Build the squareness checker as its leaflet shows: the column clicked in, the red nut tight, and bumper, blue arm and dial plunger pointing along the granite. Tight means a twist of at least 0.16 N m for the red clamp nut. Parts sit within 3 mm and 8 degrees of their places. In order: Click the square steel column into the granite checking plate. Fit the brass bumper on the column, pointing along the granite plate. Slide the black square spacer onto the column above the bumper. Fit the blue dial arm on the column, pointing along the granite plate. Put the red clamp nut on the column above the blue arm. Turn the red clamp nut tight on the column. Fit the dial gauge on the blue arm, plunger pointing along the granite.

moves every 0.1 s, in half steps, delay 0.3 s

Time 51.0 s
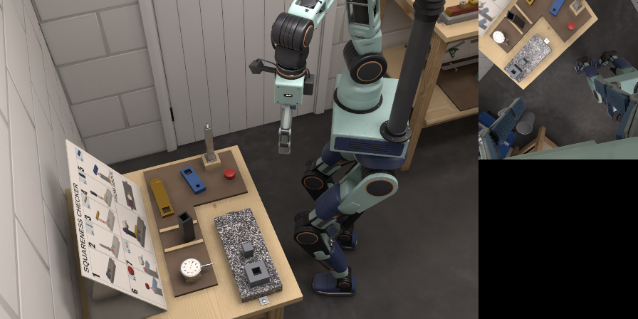C548 R523732480500600500516500599138e566661556

hold
B500501500
B499504500
B498508500
B497512500
B496515500
B494519500
B493522500
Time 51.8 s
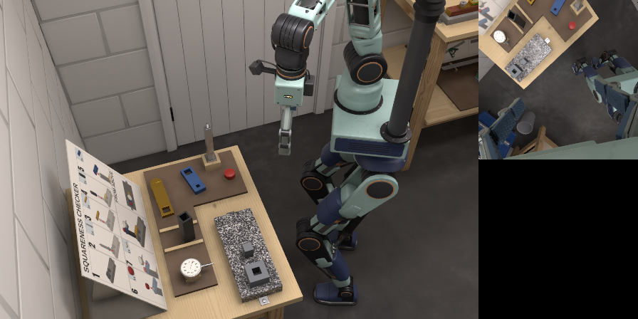C548 R523732477500600499516500599138e566661553

B493526500
B493529501
B492531501
B491532500
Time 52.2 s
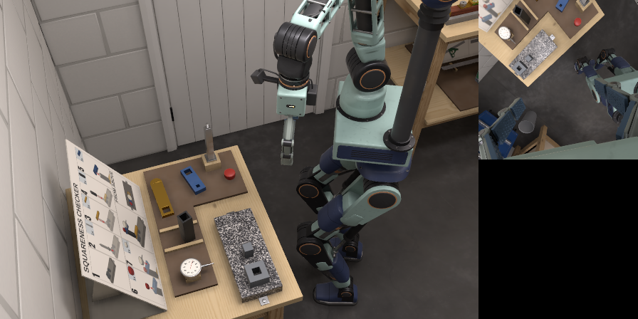C548 R524732468500600499516501599138e568661543

B490534500
B490536500
B490537500
B490538500
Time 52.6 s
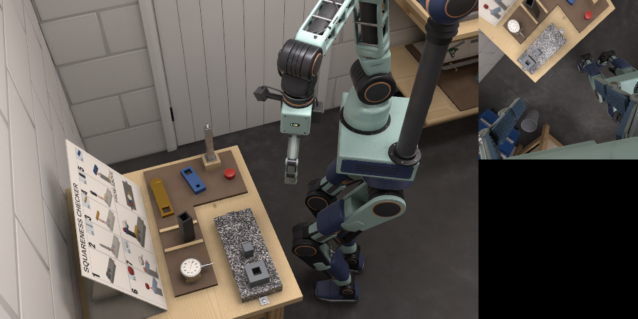C548 R526732454500600499516500599138e569661529

B490539501
B490538501
B489538500
B490536500
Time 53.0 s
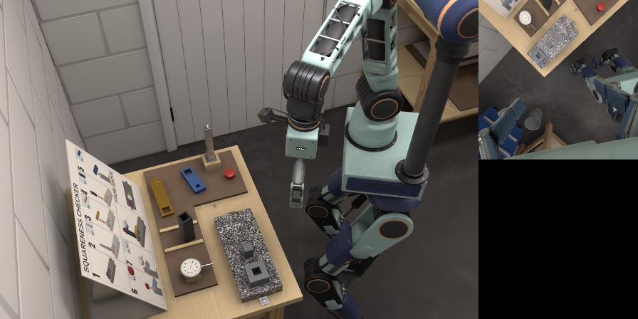C548 R527732439500600499516500599138e570661516

B490535500
B491533500
B492531500
B492529501
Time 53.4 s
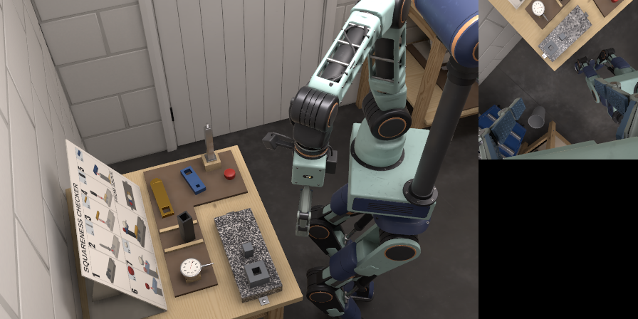C548 R529732420500600500516500599138e572661495

B493526501
B494523500
B495520500
B495516500
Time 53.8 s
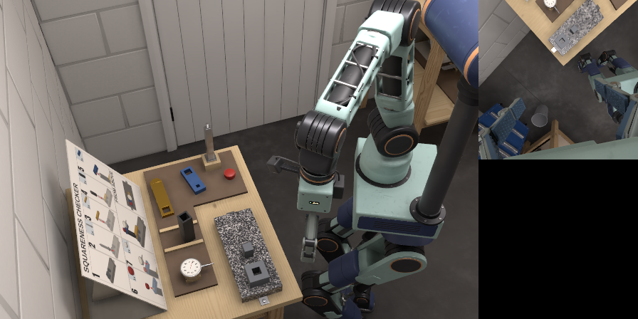C548 R530732407500600500516500599138e573661484

B496513500
B497509500
B499505500
hold
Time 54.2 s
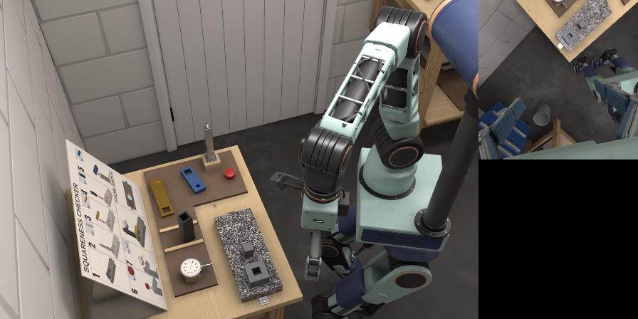C548 R531732398500600500516500599138e574661475

hold
hold
hold
R489494523500504500493
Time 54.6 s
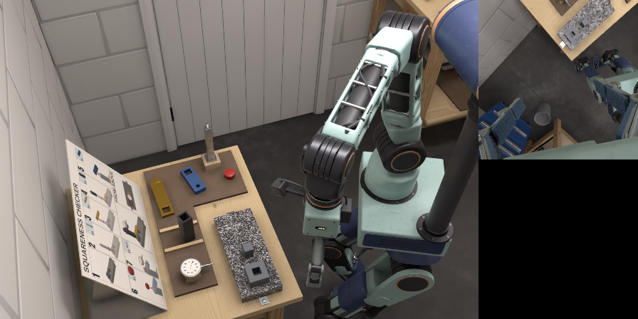C548 R532732395500600500516500599138e574661473

R479488544500506500500
R484490535
R496498513e497500508
Re484502510
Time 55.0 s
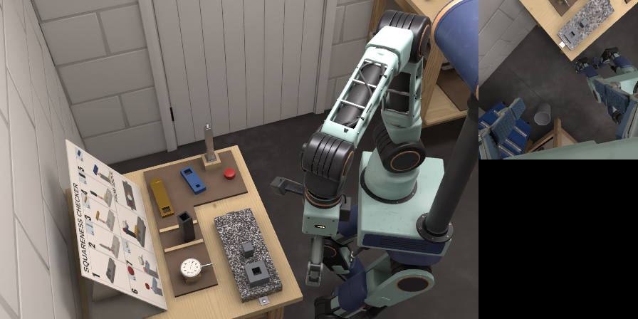C548 R531732397500600500517500599138e576661473

hold
Re480502511
Re470504515
R493502510500502500489e484502515
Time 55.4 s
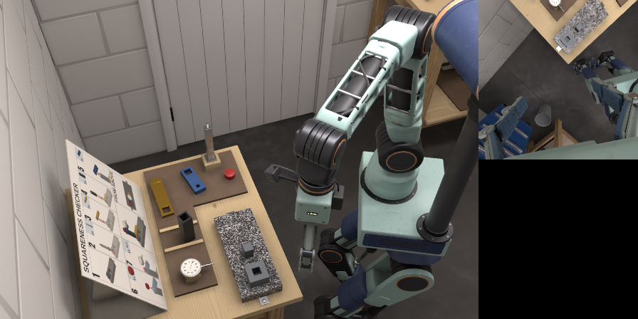C548 R529731402500600500518500598131e577660475

R483502537500506500500e524496507
R473502561500510500500
R476502555500510500500
R487500527e523498494
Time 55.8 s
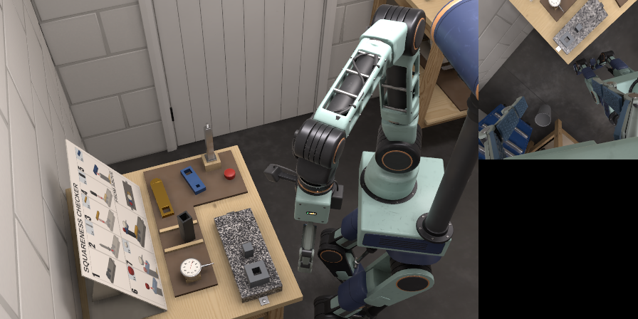C548 R528731403500600499519500598128e576660478

hold
R499500501e477500520
Re466502528
R494502511500502500489e463504534
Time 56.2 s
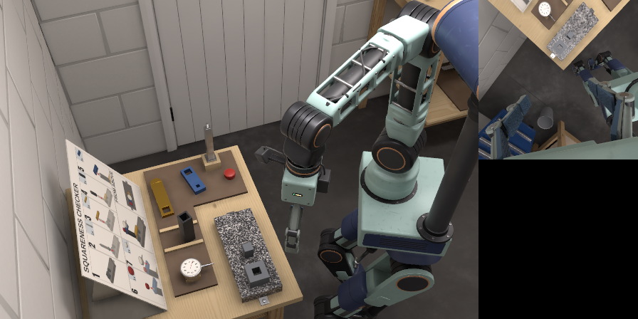C548 R524731412500600499524501597120e584659476

R480504539501508499500e463506551
R469506565500514500480e469508562
R461508580500518500500e480510565
R458512592500522500485
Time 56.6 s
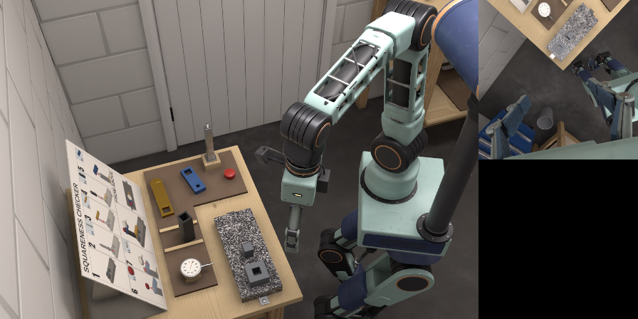C548 R523731414500600500526500597114e576660485

R456514595501524499500
R454514599501524499483
R456516597501526499500
R456516595501526501483
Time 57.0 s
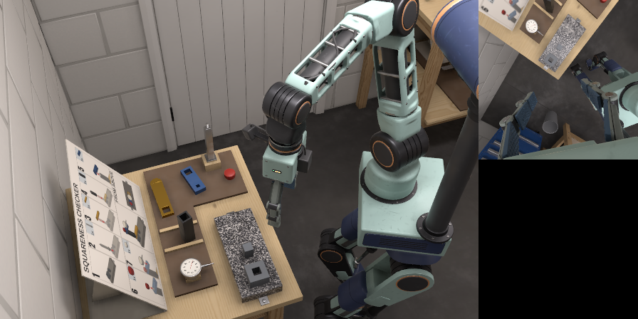C548 R515733430500600499538501593092e573662497

R454518593501526501500
R454520596501528501484
R454518596503528500500
R454520596503528500489e493510521
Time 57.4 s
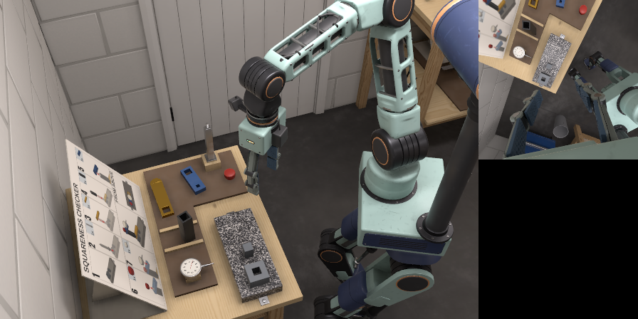C548 R504737454500600499557501582065e574665508

R454522596500526500500
R454522596501526501500
R456524595501528501500
R454526590501526501500e477518531
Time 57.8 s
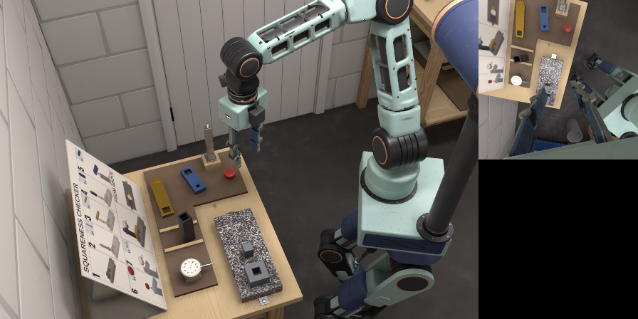C548 R494741475501600499573500568048e573667514

R453528594501524501500e472524537
R456530592501522501500e473526532
R457534590501522501500e472528534
R457536587501520501500e469530534
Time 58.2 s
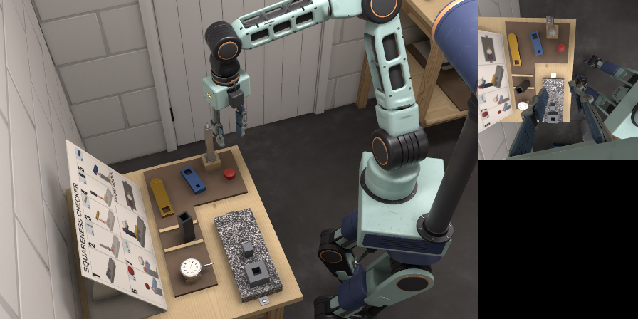C548 R484747496501600499585500552048e567671520

R457544587501518501500e469534534
R461550578503516503500e470536532
R471548556503512503500
R483542534501506501500
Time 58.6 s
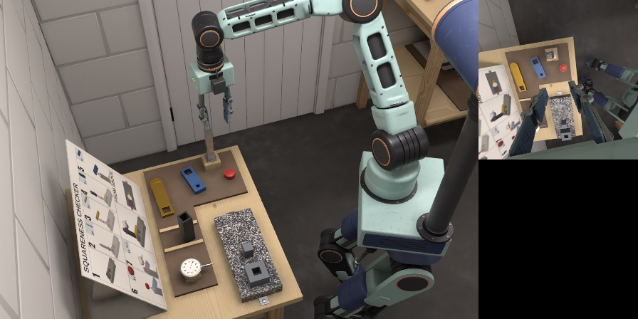C548 R475755516501600499593499538048e560679528

R493526513501502501500
R497512503
hold
hold
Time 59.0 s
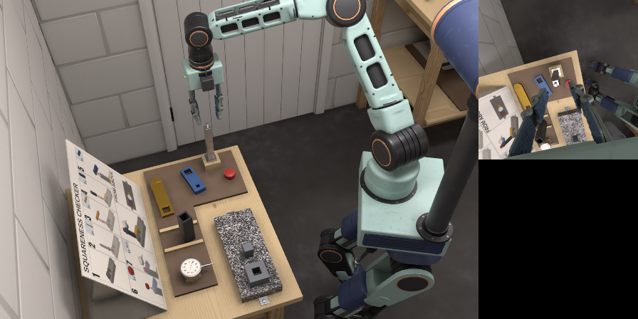C548 R470764526501600499595499531048e556684532

R497518500501502501497
R494538497500502503489
R496550499
R497550500500500500492e493516516
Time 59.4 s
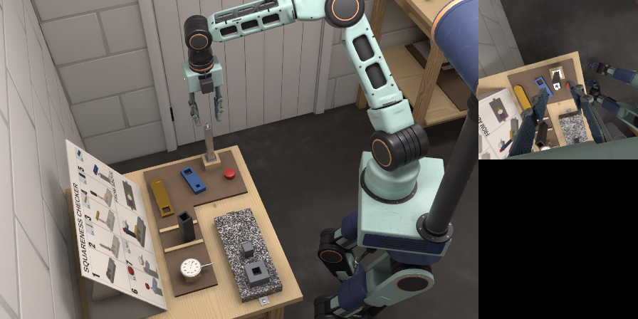C548 R469766527500600500595500531048e556684533

R499546499
R500536500
R501520499
R501506499
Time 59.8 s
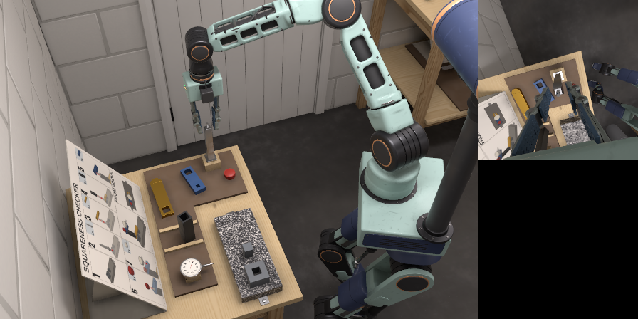C548 R468777527500600500595500530032e554687535

hold
R499500501499500501468
hold
hold
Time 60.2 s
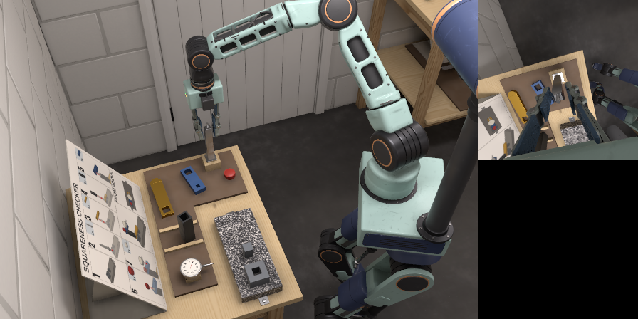C548 R469780526500600500595500530032e554688536

hold
hold
hold
hold
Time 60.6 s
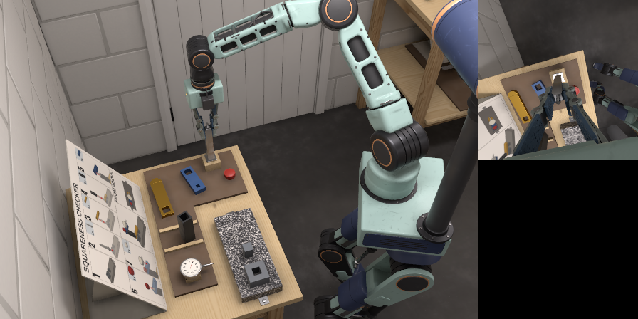C548 R468780527499600499595501530020e554688536

hold
R500472500
R501446496
R509434475501500501500e516474479
